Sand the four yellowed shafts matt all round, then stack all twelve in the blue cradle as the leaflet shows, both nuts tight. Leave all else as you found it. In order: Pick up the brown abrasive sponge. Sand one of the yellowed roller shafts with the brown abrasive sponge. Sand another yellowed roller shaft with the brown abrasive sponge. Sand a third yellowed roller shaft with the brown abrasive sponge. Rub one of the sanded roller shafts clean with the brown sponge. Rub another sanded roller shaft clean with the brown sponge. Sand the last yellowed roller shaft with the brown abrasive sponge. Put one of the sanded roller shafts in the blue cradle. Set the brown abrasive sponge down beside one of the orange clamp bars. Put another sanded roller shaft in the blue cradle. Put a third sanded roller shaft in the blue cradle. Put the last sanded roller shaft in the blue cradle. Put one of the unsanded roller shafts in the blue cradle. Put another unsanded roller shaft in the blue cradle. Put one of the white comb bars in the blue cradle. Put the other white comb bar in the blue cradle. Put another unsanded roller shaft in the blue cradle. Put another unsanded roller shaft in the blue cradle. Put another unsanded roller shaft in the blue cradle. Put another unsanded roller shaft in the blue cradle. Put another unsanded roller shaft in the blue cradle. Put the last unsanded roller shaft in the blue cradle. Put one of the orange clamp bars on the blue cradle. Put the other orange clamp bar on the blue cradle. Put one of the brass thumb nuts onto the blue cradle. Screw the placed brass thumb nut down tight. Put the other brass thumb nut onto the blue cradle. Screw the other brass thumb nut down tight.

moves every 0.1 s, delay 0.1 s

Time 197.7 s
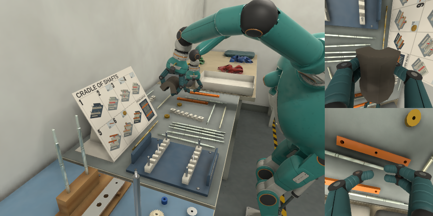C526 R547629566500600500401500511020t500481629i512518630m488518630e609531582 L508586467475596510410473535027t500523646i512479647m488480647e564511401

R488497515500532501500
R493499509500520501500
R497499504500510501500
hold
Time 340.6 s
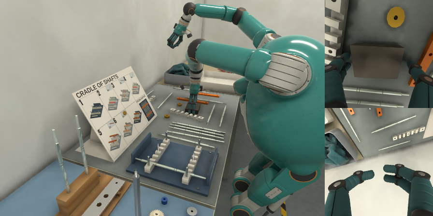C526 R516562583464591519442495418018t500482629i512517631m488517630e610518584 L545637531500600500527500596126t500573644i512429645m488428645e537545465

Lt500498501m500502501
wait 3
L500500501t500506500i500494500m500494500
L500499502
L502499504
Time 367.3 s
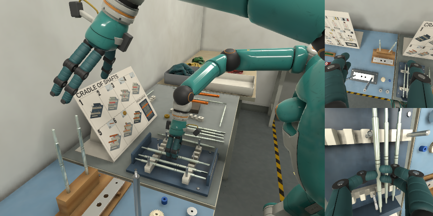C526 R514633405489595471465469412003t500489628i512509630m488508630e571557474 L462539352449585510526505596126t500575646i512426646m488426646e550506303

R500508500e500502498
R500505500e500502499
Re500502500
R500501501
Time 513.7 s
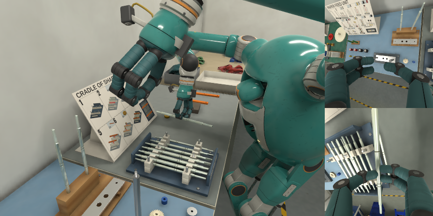C526 R522614438490596475552526581002t500490629i512509630m488509630e520545526 L488539327451585482529535589019t500518629i512483631m488483630e587510328

R488516448498486506500e493514454
R491513461499490504500
R493507476499493503500
R497505490
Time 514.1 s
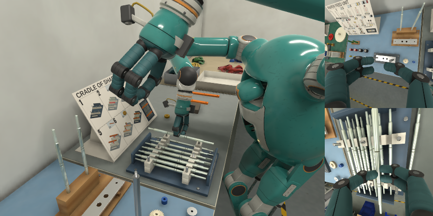C526 R518619420489595472536530588002t500490629i512509630m488509630e519550510 L488539327451585483529535589019t500518629i512483631m488483630e588510328

R499501497
hold
hold
R499499501
hold
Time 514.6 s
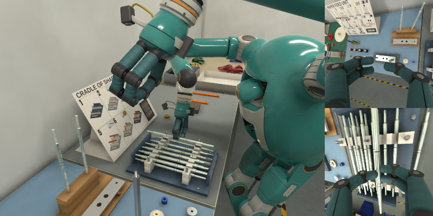C526 R518619419489595472536531588002t500490629i512509630m488509630e519550510 L488539327451585483529535589019t500518629i512483631m488483630e588510328

hold
hold
R501505501
R502512501
R502518501499500500500
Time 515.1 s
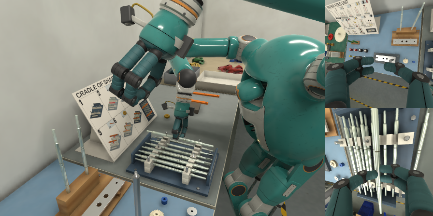C526 R518620420489595472536531588002t500490629i512509630m488509630e519550510 L488538327451585483529535589019t500518629i512483631m488483630e588510328

R501520501
R501517501
R501512501
R500508500
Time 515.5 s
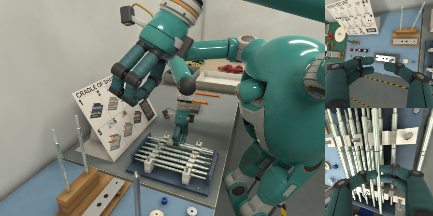C526 R519629420489595471536531588002t500490629i512509630m488509630e519556510 L488539327451585483529535589019t500518629i512483631m488483630e588510328

R500505500
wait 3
R500501500t500509494i500492495m500492495
Rt500501500i500499500m500499500
Rt500498500i500501500m500501500
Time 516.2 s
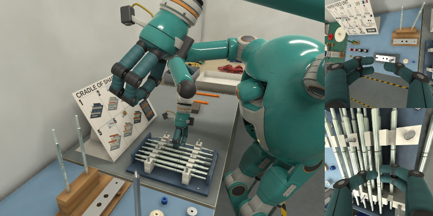C526 R518630420489595471536532588003t500489629i512509630m488509630e519557510 L488538327451585483529535589019t500518629i512483631m488483630e588510328

Rt500497500i500503500m500503500
Rt500496500i500504500m500504500
Rt500494500i500507500m500507500
hold
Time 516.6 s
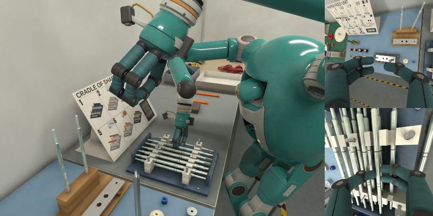C526 R518630420489595471536531588010t500486630i512512631m488512630e519557510 L488539327451585483529535589019t500518629i512483631m488483630e588510328

Rt500497500i500504500m500504500
Ri500501500m500501500
hold
Rt500501500
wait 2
R501495502t500499500i500501500m500501500
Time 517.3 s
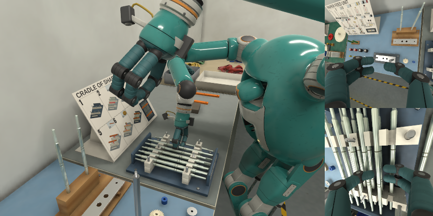C526 R518631420489595471536531588017t500482630i512517631m488517631e519557510 L488538327451585483529535589019t500518629i512483631m488483630e588510328

R502488503t500499500
R502478504
R502472508502500499500t500496500i500504500m500504500
R507479523513500494500t500488500i500512500m500512500
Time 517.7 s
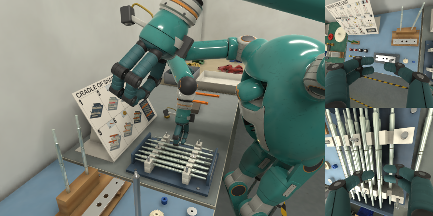C526 R519624422489595471536531588019t500482630i512517631m488517631e519552513 L488538327451585483529535589019t500518629i512483631m488483630e588510328

R514491539525501489500t500483504i500520508m500520508
R518500549531501487500t500481512i500526516m500526516
R519505551533501486500t500481515e500490484
R515505540526501489500i500511508m500511508
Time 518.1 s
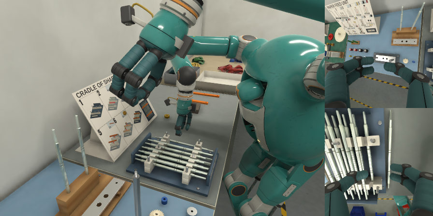C526 R524620437501600500538499592052t500466634i512535639m488535638e519546510 L488538327451585483529535589019t500518629i512483631m488483630e588510328

R509503526518501493500
R504502513
R502501504503500498500
R501501501501500499500t500500499
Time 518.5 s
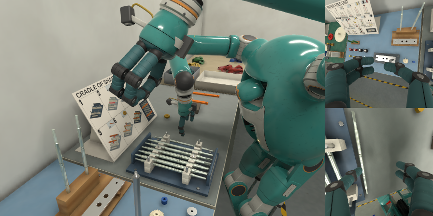C526 R529622450512595528537470588077t500453646i512547646m488547646e519545506 L488539327451585483529535589019t500518629i512483631m488483630e588510328

hold
R499500500
hold
hold
hold
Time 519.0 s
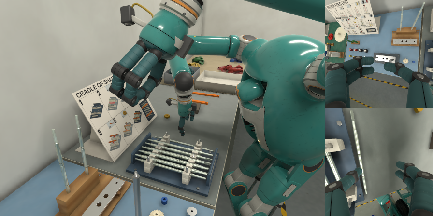C526 R529622450512595528537469588076t500453645i512547646m488547646e519546506 L488538327451585483529535589019t500518629i512483631m488483630e588510328

R500507501
R499514501
R499518501
R498518500
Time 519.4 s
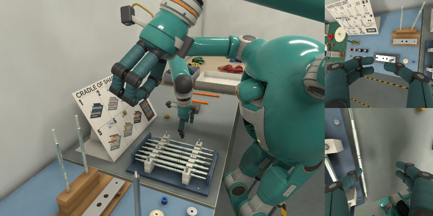C526 R529627451513595529537469588076t500453645i512547646m488547646e519549506 L488539327451585483529535589019t500518629i512483631m488483630e588510328

R499516501
R501511502
R501508502
R501506503
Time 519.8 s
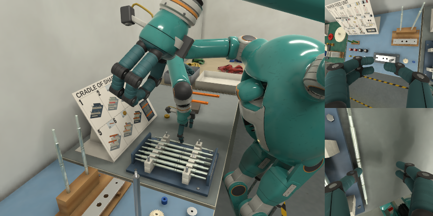C526 R529632451512595528537469588076t500453645i512547646m488546646e519552506 L488538327451585483529535589019t500518629i512483631m488483630e588510328

R502504504
R503505507t500499501
R505505511
R506505515e500498508
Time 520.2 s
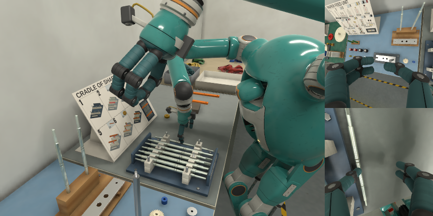C526 R529632453511596526537471588080t500450645i512547646m488546646e519552508 L488539327451585483529535589019t500518629i512483631m488483630e588510328

R507505517t500503501
R508506518t500507501
R507507517t500509501
R506508514t500509501
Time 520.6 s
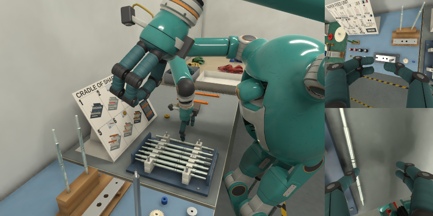C526 R532633459512596526537471588078t500452646i512547646m488546646e519551514 L488539327451585483529535589019t500518629i512483631m488483630e588510328

Rt500502500
Rt500499500
hold
hold
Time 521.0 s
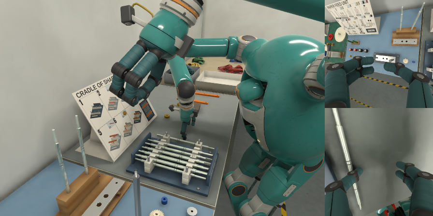C526 R532633460512595528537469588076t500454646i512547646m488546646e519551514 L488538327451585483529535589019t500518629i512483631m488483630e588510328

R500495501
R500489500
R499484497496500502500
R497483492490500505500t500503498i500496498m500495498
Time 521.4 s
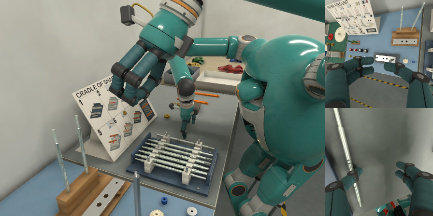C526 R532630460512595528537470588076t500453646i512547646m488546646e519550514 L488538327451585483529535589019t500518629i512483631m488483630e588510328

R492488481479500509500t500508492i500488487m500488487
R489496473472500512500t500511487i500487486m500486484
R491501476475500511500t500511486i500488487m500489487
R494501483482500508500t500509490i500490494m500490494
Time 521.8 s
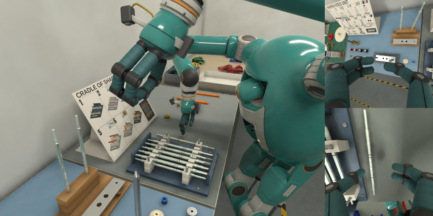C526 R528627449497600493539508592051t500464635i512532633m488532632e520548525 L488538327451585483529535589019t500518629i512483631m488483630e588510328

R497501491491500504500t500506495i500490498m500489499
Rt500504498i500489499m500488500
R499500500499500500500t500504500i500494499m500495500
Rt500505500i500494499m500495499
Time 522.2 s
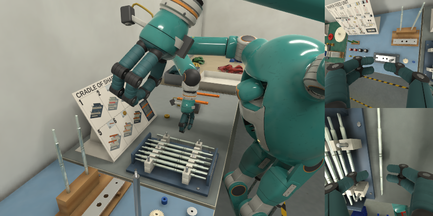C526 R527627447493599484539517590033t500471629i512521631m488520631e521550528 L488538327451585483529535589019t500518629i512483631m488483630e588510328

Rt500506501
Rt500506500i500497500
Rm500499500
Rt500504499
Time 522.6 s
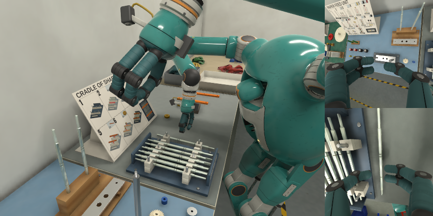C526 R527627447493598484539517590023t500478630i512518630m488518630e521550528 L488538327451585483529535589019t500518629i512483631m488483630e588510328

R500501500t500501499i500498500m500498500
R500504500t500502500i500500501m500499500
R500509500t500502499i500498499m500498499
R500516500t500502500i500501500m500501500
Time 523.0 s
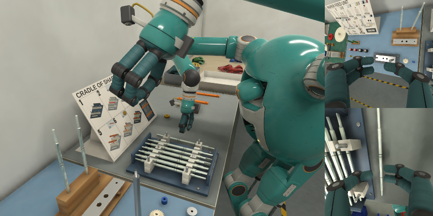C526 R527628447493599484539517590020t500480629i512517631m488517630e521551528 L488538327451585483529535589019t500518629i512483631m488483630e588510328

R501522501
R501523501t500500501
R500521501
R500516502
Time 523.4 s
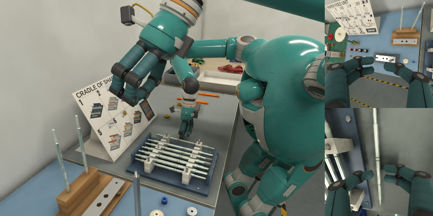C526 R527638447493599484539517590020t500481629i512518630m488518630e521557527 L488538327451585483529535589019t500518629i512483631m488483630e588510328

R502511503
R503505506501500500500
R504502508503500499500e499495500
R503501508507500497500
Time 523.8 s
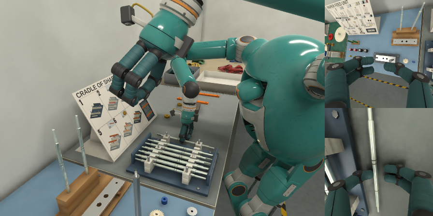C526 R528641449494599486539515591020t500481630i512518630m488518630e521558528 L488538327451585483529535589019t500518629i512483631m488483630e588510328

R502502505510500495500
R501502503510500496500
R501502502507500497500
R501501501504500498500
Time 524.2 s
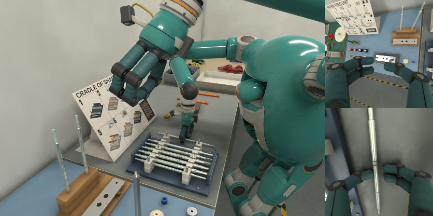C526 R529641451499600498539502592020t500481630i512518630m488518630e520557523 L488538327451585483529535589019t500518629i512483631m488483630e588510328

hold
hold
Rt500505500i500496500m500496500
Ri500495500
Rt500505500m500496500
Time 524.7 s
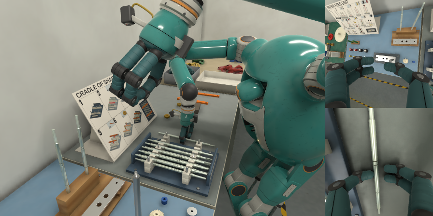C526 R529641452500600500540500592017t500483629i512517631m488517630e520556521 L488538327451585483529535589019t500518629i512483631m488483630e588510328

Rt500498500i500495500m500496500
Ri500495500m500496500
Ri500495500m500496500
Ri500495500m500496500
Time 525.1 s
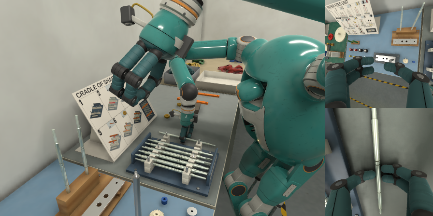C526 R529641452500600500540500592011t500483629i512511630m488512630e520556521 L488538327451585483529535589019t500518629i512483631m488483630e588510328

Ri500495500m500496500
Ri500495500m500496500
Ri500500501m500496500
Rt500502500i500499500m500501500
